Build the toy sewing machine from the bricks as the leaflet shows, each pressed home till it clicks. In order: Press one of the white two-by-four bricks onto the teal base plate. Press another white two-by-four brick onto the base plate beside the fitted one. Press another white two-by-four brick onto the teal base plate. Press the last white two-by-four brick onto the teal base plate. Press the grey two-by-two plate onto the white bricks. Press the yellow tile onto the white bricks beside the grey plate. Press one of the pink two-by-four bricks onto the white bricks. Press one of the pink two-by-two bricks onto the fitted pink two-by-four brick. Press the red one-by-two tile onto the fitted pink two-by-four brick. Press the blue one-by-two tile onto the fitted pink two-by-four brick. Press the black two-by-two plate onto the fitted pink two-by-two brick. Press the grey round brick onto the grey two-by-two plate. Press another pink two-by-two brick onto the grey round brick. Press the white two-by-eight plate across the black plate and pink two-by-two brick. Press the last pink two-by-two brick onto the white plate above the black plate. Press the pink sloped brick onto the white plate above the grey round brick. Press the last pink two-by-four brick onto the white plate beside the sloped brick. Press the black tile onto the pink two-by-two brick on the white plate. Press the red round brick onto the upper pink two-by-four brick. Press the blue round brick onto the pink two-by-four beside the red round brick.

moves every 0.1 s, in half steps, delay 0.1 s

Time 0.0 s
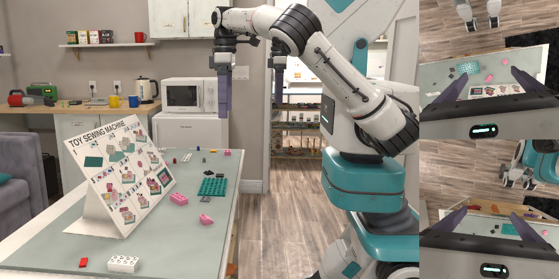C513 R566541589500600500484500401128e636490611 L509538502500600500485500401128e542483435

hold
R500494500 L500494500
R500480500e500482500 L500480500e500482500
R500464500e500464500 L500464500e500464500
R500454500e499454498 L500454500e501456502
R500452500e499456498 L500452500e501458502
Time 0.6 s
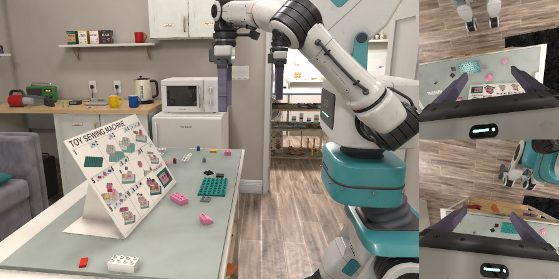C513 R566532589500600500484500401128e636483611 L509529502500600500485500401128e542477436

R500454500e500458500 L500454500e501458502
R500466500e501462502 L500466500e499460498
R500484500e501474504 L500484500e499472496
hold
hold
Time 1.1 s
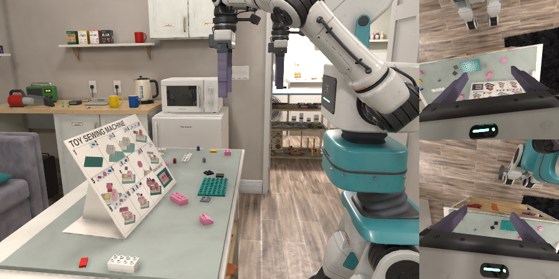C513 R566527589500600500484500401128e636475611 L509523502500600500484500401128e542469435

hold
hold
L505502477501492502500
L508508451501486504500
L510514420499482504500
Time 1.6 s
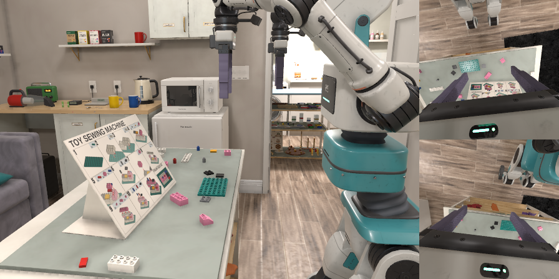C513 R566527589500600500484500401128e636475611 L510524497498600500490500401128e543468429

L512520402499480504500e523496403
L514520395500480506500e531500396
L516520393499478504500e536508398
L516520393499478504500e540516403
L516522393498476505500e542524407
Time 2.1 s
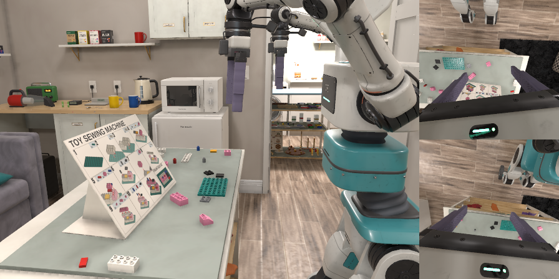C513 R566527589500600500484500401128e636475612 L514530469493600500509501400128e552470402

L515520391498474505500e545530410
L515520391498474505500
L514520395496476506500e535554418
L514520402496476506500
L511516418496476506500
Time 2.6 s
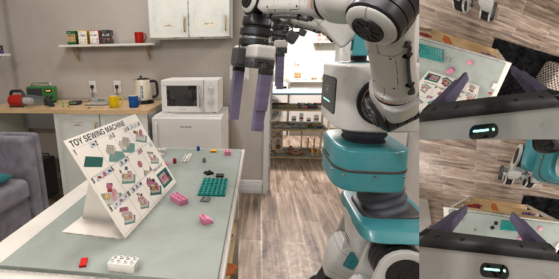C513 R566527589500600500484500401128e636475612 L518536438487599496535501406128e563483378

L509510433496478506500
L505506454495478504500
L501504472497478503500
L499502485497480503500e495510498
L502502493495482504500e492506501
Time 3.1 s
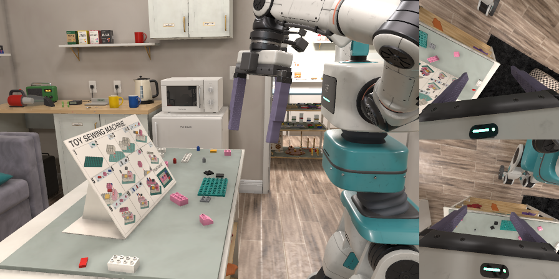C513 R566527589500600500484500401128e636475611 L519537429484598491551500414128e567489372

L501500497497488503500
hold
hold
hold
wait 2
R501500504498502501500
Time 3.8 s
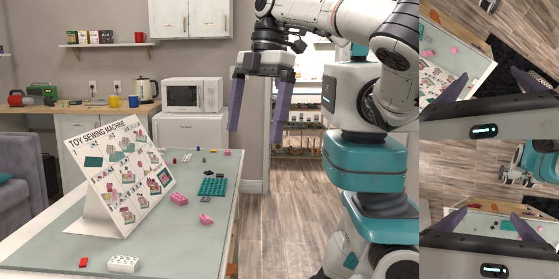C513 R566527589500600500484500401128e636475611 L519537429483598489556500417128e566489372

R502502506497506503500
R503502508497508503500
R506504511495510504500 L500500500
R507504513493512505500
R505506513493514505500e520522508
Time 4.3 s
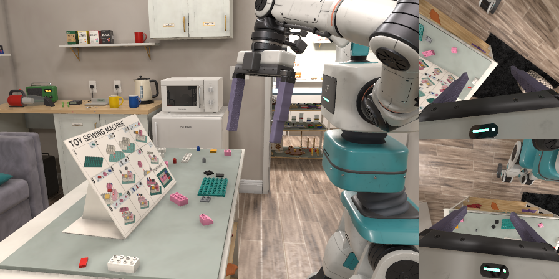C513 R567527591497600496478496403128e640480614 L519538428483598489556500417128e566489372

R505508515491514505500e520522508
R505512515489516506500e522534514
R505514513487518505500e519540517
R504516511487518505500e516542516
R501518510487516505500e515546518
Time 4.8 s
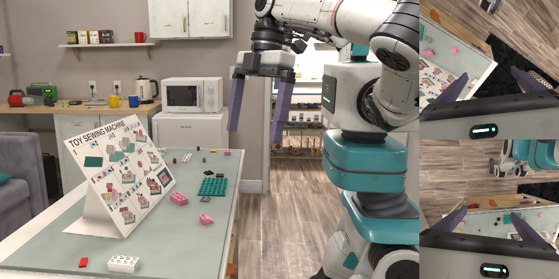C513 R569530595491599487464484408128e645490618 L519538429483598489556500417128e566489372

R498520507484516503500e509550520
R497522503482516504500e505554520
R494524500484516502500e501556521
R488526496484514502500e491558522
R483526489484510502500e484554520
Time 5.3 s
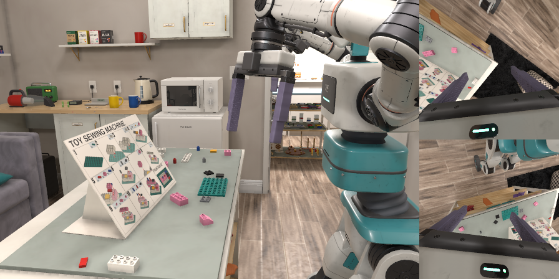C513 R567537596484595472450468420128e646505623 L519537429483598489556500417128e566489372

R481524483485508499500e478552521
R478522480487508498500e467548520
R474520475489506498500e462546520
R471518472490504497500e458540519
R472516469492502494500e449532518
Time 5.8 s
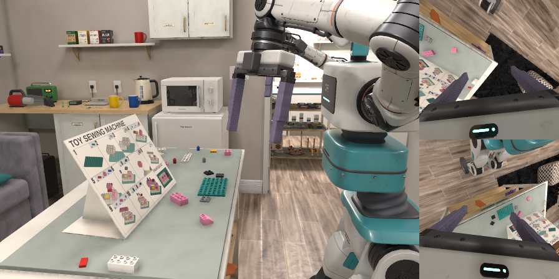C513 R561543590483591461445459428128e637517628 L519538429483598489556500417128e566489372

R472512468496500495500e448522516
R472510468498500494500e447512512
R472506468502500495500
R472504469505500496500
R475502471509500495500e448488503 Le500500500
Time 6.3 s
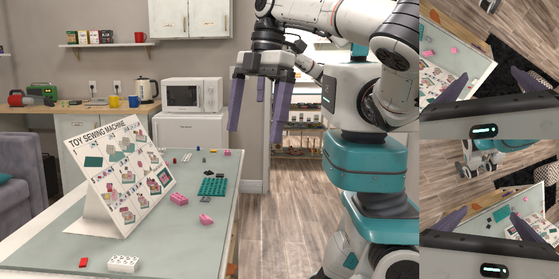C513 R553545581488591461443462428128e622521631 L519538429483598489556500417128e566489372

R479502476511502494500e453474498
R478498478515504495500e453466498
R479496482520504495500e454460495
R483496489520506497500e464460494
R486494496518508498500e471458491 L500500500
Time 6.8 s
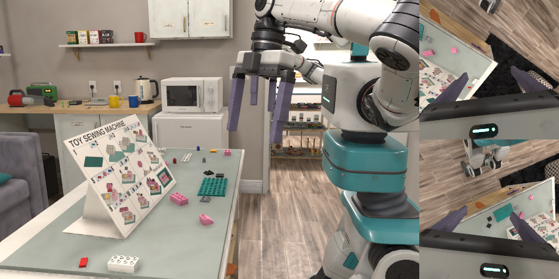C513 R548545576491597475439475425128e610512630 L519538428483598489556500417128e566489372

R488492502519508500500e480458490
R489492504519510500500e483458489
R492490507521512499500e487454488
R492488513520512502500e491456486
R495488515518512502500e497460486
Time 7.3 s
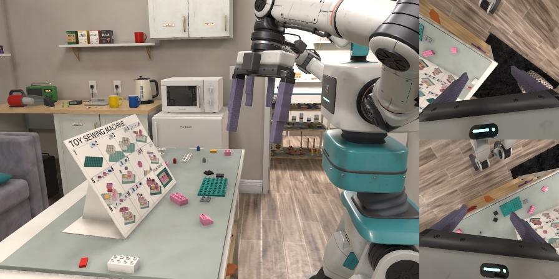C513 R545543577491599493432489428128e605500627 L519538428483598489556500417128e566489372

R495490517518512502500e500464487
R495488517516510503500e502466487
R497488516514510504500e504468488
R499490515511510502500e505474490
R498490513511508502500e503478490
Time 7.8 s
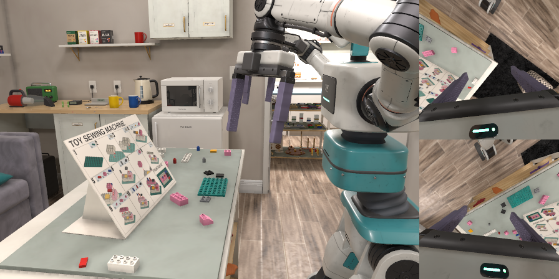C513 R544540581488599509425497434128e606491624 L519537429483598489556500417128e566489372

R500492511509508501500e503482490
R501494508507506502500e504486494
R500496506e503492497
hold
hold
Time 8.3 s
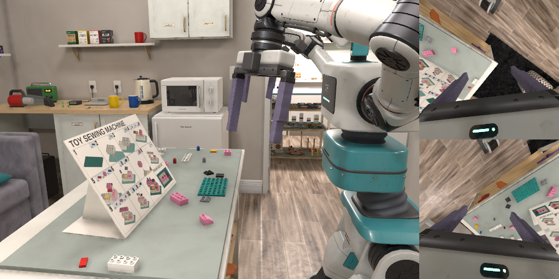C513 R544538584488598516422500438128e607488622 L519538429483598489556500417128e566489372

hold
B500500498
B500500492
B500500482
B500500472
R501500502500502500500 L499500503 B500500462
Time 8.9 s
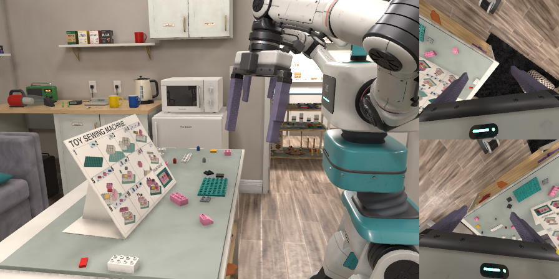C513 R547538586488598516419500441128e613488623 L517538432483598490553500415128e560489375

B500500453
R501500502 B500500445
B500500438
R503500501 B500500432
B500500427
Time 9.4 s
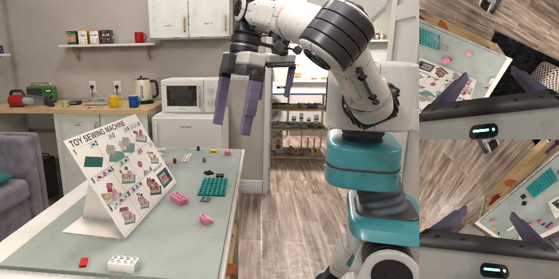C513 R568538599492598518409500459128e642488621 L507538454481598493535500406128e536489391

B500500424
L500500503 B500500421
B500500420
B500500420
B500500422
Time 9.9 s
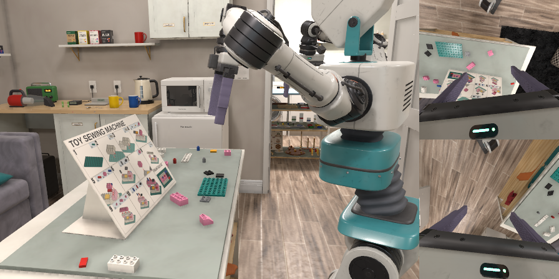C513 R605538610498598520400500490128e679489609 L501538493480598499503500400128e510489420

B500500425
B500500429
B500500434
L499500497 B500500440
B500500448
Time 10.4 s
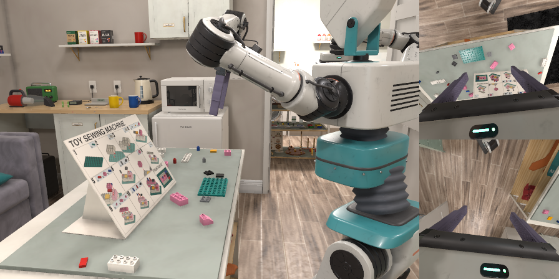C513 R634538610503598520401500514128e707489589 L504538521480598504479500402128e495489451

B500500456
B500500465
R497500501 B500500475
B500500485
L499500498 B501500494
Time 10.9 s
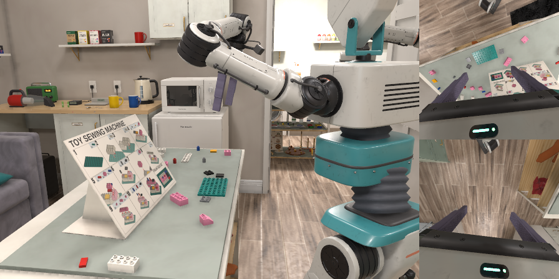C513 R650538607505598519404500528128e718488578 L509538536481598507465500406128e491489466

R498500499 B509500499
B523500501
B539500501
B550500500
B557500500
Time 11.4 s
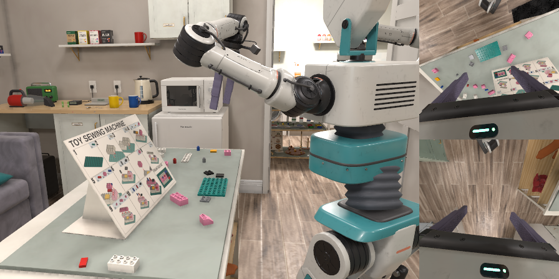C513 R644538617505598519404500528128e711488592 L504537547481598507465500406128e484489479

B558500500
B554500500
B546500500
B534500500
B519500500
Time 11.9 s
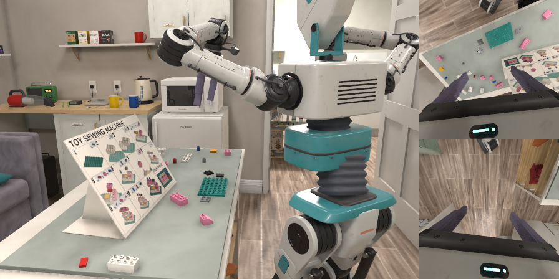C513 R631538645506598519404500528128e699488616 L490538574481598507465500406128e472489503

B505500501
B498500507
B498500515
B500500524
R497500503 L497500501 B501500532
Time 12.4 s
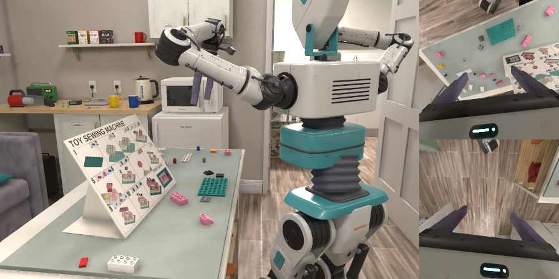C513 R627538646505598519403500525128e695488621 L489538571481598506468500405128e473489499

B500500540
B500500547
R498500499500498500500 L499500497 B500500553
B501500559
B501500565
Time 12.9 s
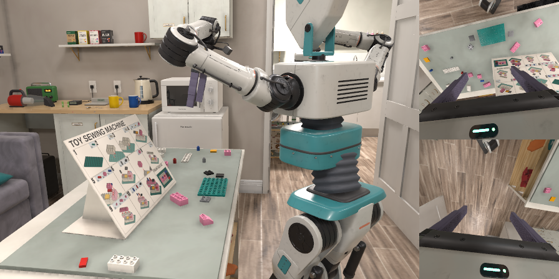C513 R603538649501598520400500505128e676488637 L483537549480598503487500401128e481490475

L500500500500498500500 B500500571
L501500498 B500500575
B500500578
B500500580
B500500581
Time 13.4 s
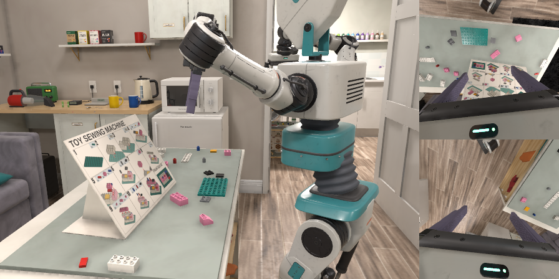C513 R573538646496598519402500480128e643488654 L482537518480598498513500401128e501490444

B500500582
B500500582
B500500581
B500500579
B500500576
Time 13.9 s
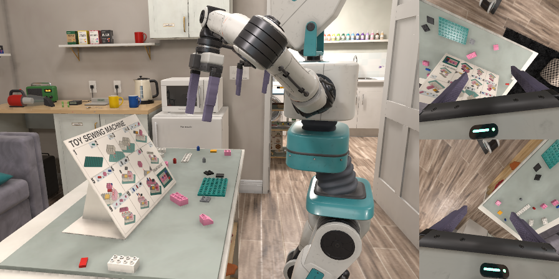C513 R536538631490598517414500448128e603488661 L493538480482598491546500411128e532490418

B500500572
B500500568
B500500563
B500500556
B500500550
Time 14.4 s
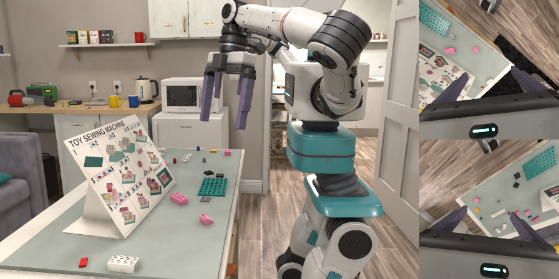C513 R515538614487598514429500430128e571488658 L508538456485598487565500424128e563490405

L498500502 B500500543
B500500536
R500500502 B500500528
B500500519
B500500511
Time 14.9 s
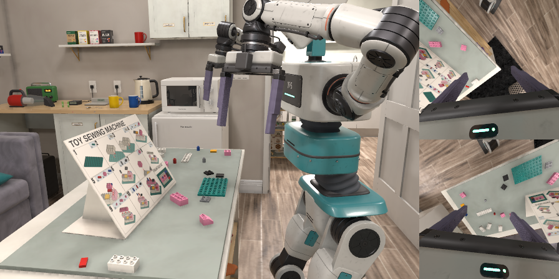C513 R504538601485598512439500421128e555488654 L519538444487598485575500434128e578489401

R502500502 L498500502500502500500
hold
L500500500
hold
hold
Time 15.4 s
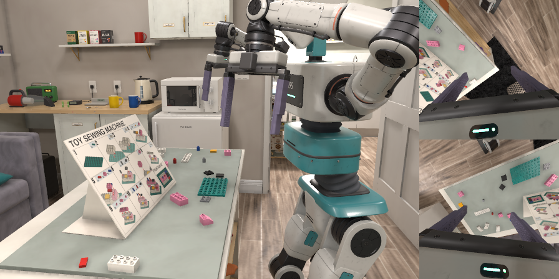C513 R504538600484598512440500420128e554488654 L520538444487598485575500434128e579489401

hold
R483514511500502502460
R466532523502502502460
R449550536502502502460
R435560545502502504500
R427564548502502504460
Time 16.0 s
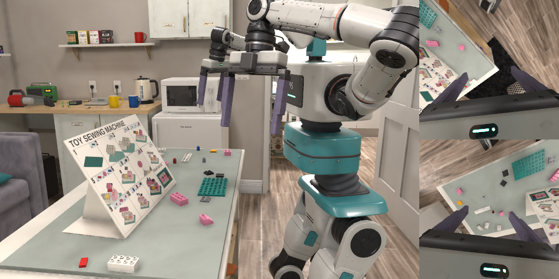C513 R495546606483598513439500421099e552494655 L520538444487598485575500434128e579489401

R426566550504502504460
R426568550504504506500e480532504
R426568550502504506500e476542504
R426566550502504506500
R426566550504502506500
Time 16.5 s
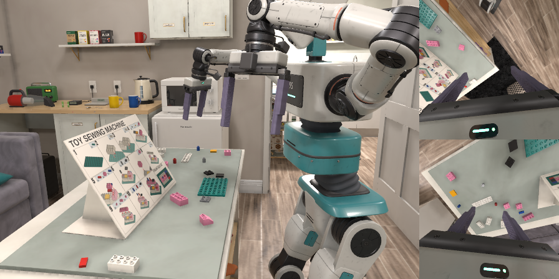C513 R473566621481597516436500423049e546502655 L520537444486598485575500434128e579489401

R425566548505502508500
R426566550503504508500e467530489
R424566550502504506500
R424568550504504506500
R424566548504502506500
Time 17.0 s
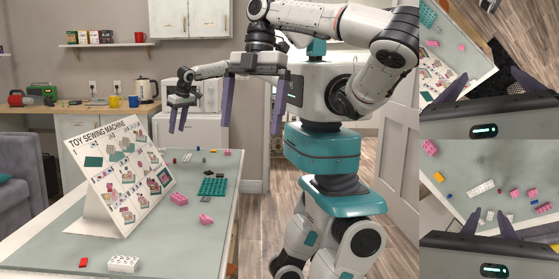C513 R455582633478596520434500425049e536508651 L520538444487598485575500434128e579489401

R425564548504502506500
R429560546503504508500
R437556541502504506500
R448544532504502506500
R458532521504502506500
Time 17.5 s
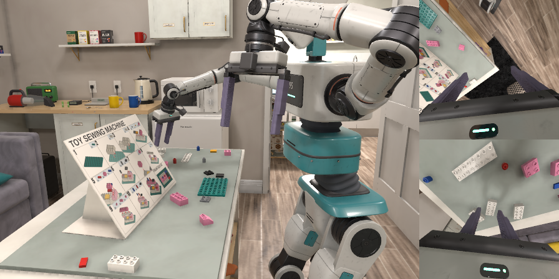C513 R438599646476594524431501427049e524516642 L520538444487598485575500434128e579489401

R473520514502502506500
R485510507502502504500
R492504505502502504500
R496502502502502504500
hold
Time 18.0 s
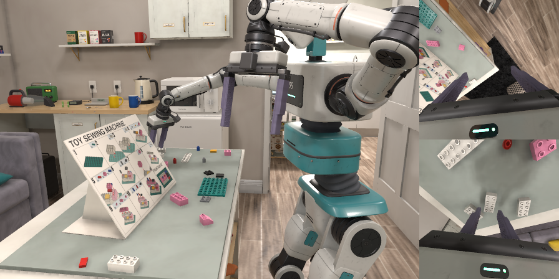C513 R432603649473593527430500429049e522519639 L520538444487598485575500434128e579489401

hold
hold
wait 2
R508514493
R513528487
R511532491
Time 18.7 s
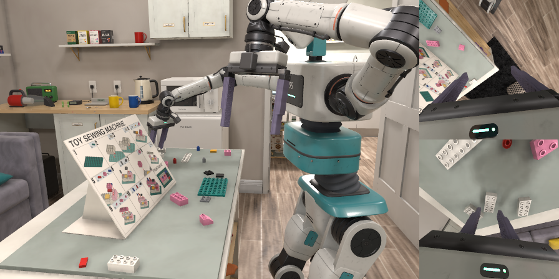C513 R433605648472592527430500429049e522519640 L520538444487598485575500434128e579489401

R504524498
R500516500
R500508498
hold
R500500500
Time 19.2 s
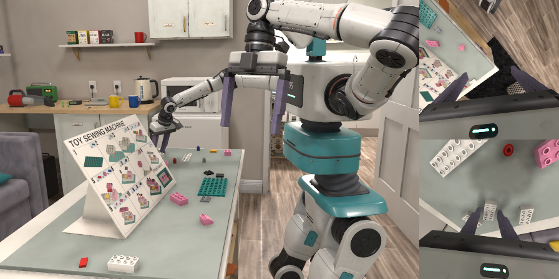C513 R434610647472592527430500429049e522521640 L520538444487598485575500434128e579489401

R500500500500500500460
R500500500500500500460
R500500500500500500460
R500500500500500500460
R500500500500500500490
R500500500500500500490
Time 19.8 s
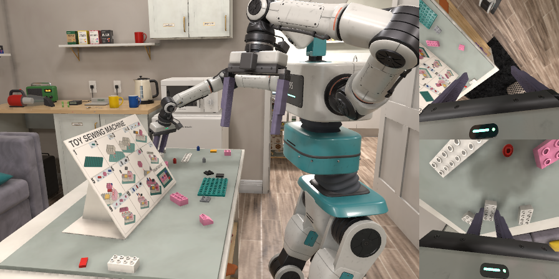C513 R434610647472592527430500429031e522521640 L520538444487598485575500434128e579489401

R500500500500500500490
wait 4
R505480492500504500500
R512462479500508500500
R528460450500512500500e506464504
R544470422500516500500e504470502
R551478408500518500500e498490498
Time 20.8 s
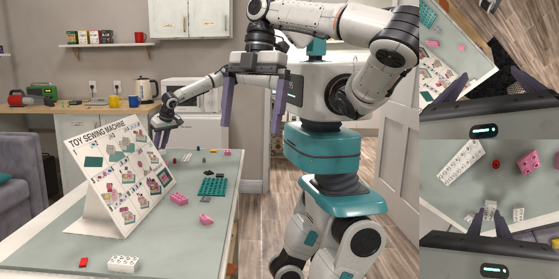C513 R440603637474592530424499435031e524515641 L520538444487598485575500434128e579489401

R553484406500520498500e493492490
R553486404500520498500
R553488402500522498500
R555490403500524498500
R555492403500524500500
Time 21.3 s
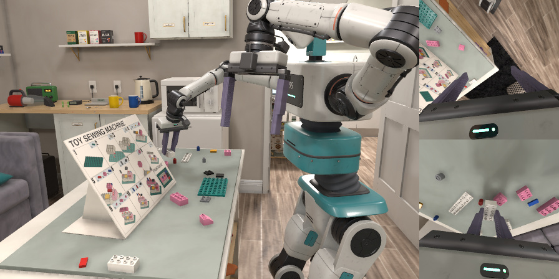C513 R456598608482592535411500454031e520512635 L520538444487598485575500434128e579489401

R553494404498526500500
R555496403498526498500
R555496401500526498500e467490436
R555496401500526500500
R555498403500526500500
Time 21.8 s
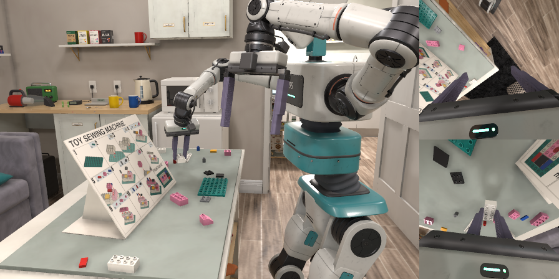C513 R469597584489592538404500474031e511510620 L520538444487598485575500434128e579489401

R555500403498524498500
R555502401498524498500e478500427
R555502401498524500500e482492417
R553504402500522500500
R553506404500520500500
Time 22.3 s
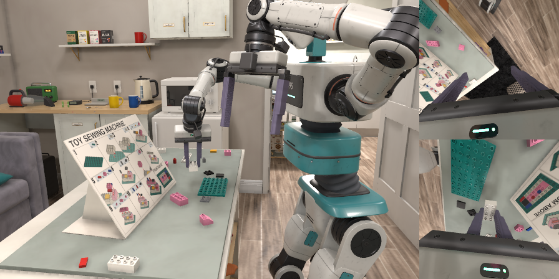C513 R485598555499592539400500498031e505510599 L520537444487598485575500434128e579489401

R551512410500518500500
R544518418498518500500
R531526439498516500500
R521532464498512500500
R511528483498506500500
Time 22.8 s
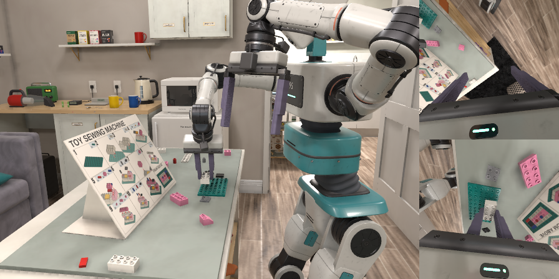C513 R494603539504592539401500511031e504516582 L520538444487598485575500434128e579489401

R502520496
R498510500
hold
R500500500
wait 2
R504504500
R506506498
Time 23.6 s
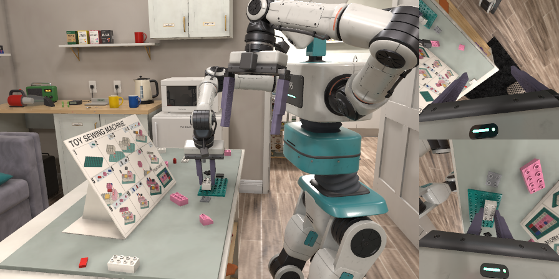C513 R495606538504592538401500512031e504518581 L520538444487598485575500434128e579489401

R504506498
R500506500
R500508500
R500510500
R500512500
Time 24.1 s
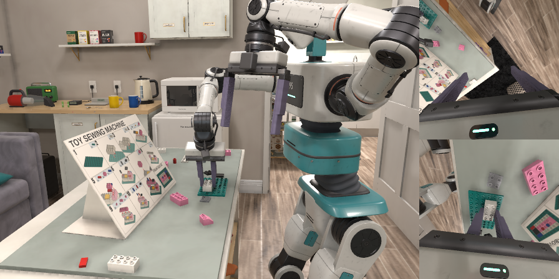C513 R496608538504592539401500512031e504519581 L520537444487598485575500434128e579489401

R500516500
R500520500498502500500
R500524500
R500524500498500500500
hold
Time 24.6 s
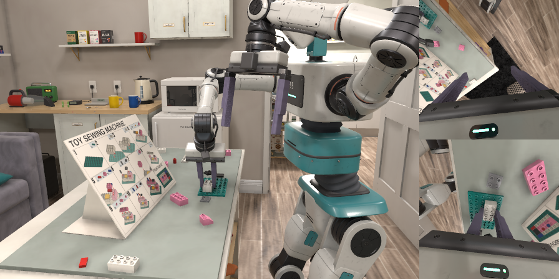C513 R496609538504592539401499512031e504519580 L520538444486598485575500434128e579490401

R500508500
R500500500
R500498500
hold
hold
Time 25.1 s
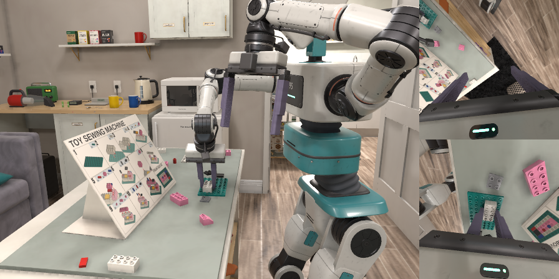C513 R496609538504592538401499512031e504519581 L520538444487598485575500434128e579490401

hold
R500500500500500500510
hold
hold
hold
R500496500
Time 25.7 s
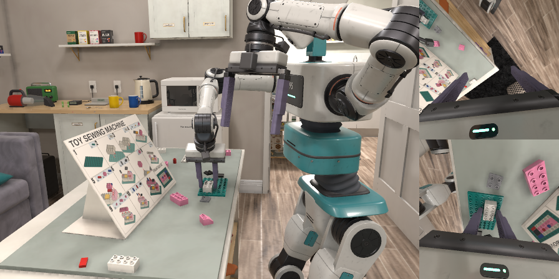C513 R496609538504592538401499512041e504519581 L520538444487598485575500434128e579489401

R500480500
R500462500
R500458500
R500462500
R500474500
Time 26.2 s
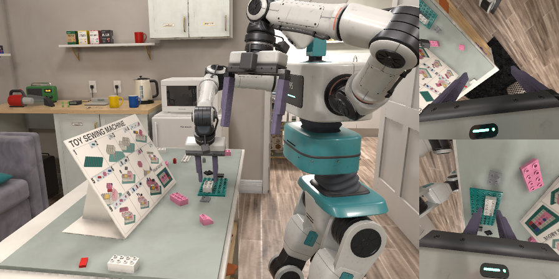C513 R496601538504592538401499512041e504514582 L520538444487598485575500434128e579489401

R500486500
R500494500
hold
hold
B500500501
B500500510
